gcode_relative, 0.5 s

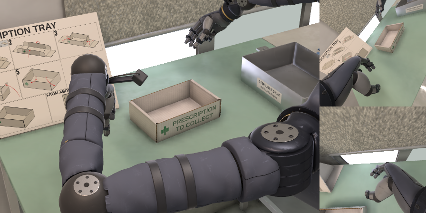R 720 -271 147, 15 68 -72, 84 -47 -26, 47, tips 15 16 124, 23 78 126, 6 78 126, -10 40 66, -21 39 60. L 531 238 178, -1 0 -100, -72 69 0, 49, tips 15 -15 124, 23 -79 125, 6 -79 125, -10 -41 66, -21 -39 60. Base. Camera -296 864 882, 61 -59 -54, -70 -71 -1

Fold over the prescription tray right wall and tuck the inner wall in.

T1 G91 G1 X0.5 Y0.8 Z-0.5 A0.0 B0.0 C0.0 S47.1
T2 G91 G1 X0.0 Y1.0 Z0.6 A0.0 B0.0 C0.0 S49.1
M100 (base) 0.0 0.0 13.6
